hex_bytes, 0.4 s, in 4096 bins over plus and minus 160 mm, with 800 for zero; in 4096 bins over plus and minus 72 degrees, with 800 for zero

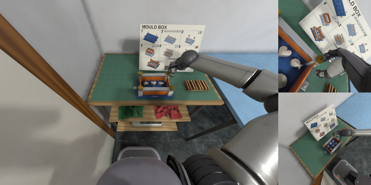R 201 413 443, 0 100 0, 2 0 100, 38, tips 13 15 105, 20 68 106, 5 64 105, -8 34 55. Base. Head 0 54. Camera 1279, 0 81 58, 100 0 0

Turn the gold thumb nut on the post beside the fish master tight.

8926C27FF80080080091E8008008008027EC7F6800800800800800800800800800800800
